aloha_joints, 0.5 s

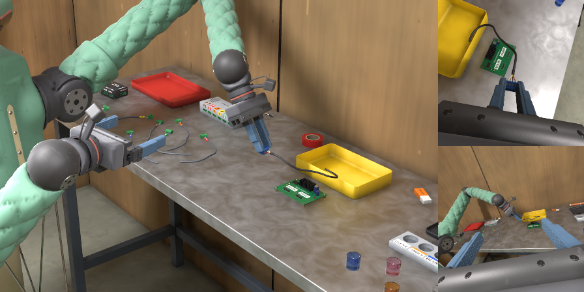R joints 65 26 -31 104 -59 65 -26, 715 13 321, -19 98 -7, 98 18 -10, 110. L joints -4 119 7 128 -90 54 52, 643 451 124, 51 4 -86, 6 -100 -1, 19. Torso joints 472. Camera 1746 -749 888, -66 62 -43, 69 72 -1
[-0.069, 2.080, 0.131, 2.240, -1.577, 0.934, 0.916, 0.18, 1.126, 0.450, -0.547, 1.813, -1.031, 1.132, -0.446, 1.00, 0.472]

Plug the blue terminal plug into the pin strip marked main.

[-0.082, 1.955, 0.171, 2.157, -1.405, 0.917, 0.356, 0.00, 1.126, 0.450, -0.546, 1.813, -1.030, 1.132, -0.446, 1.00, 0.472]
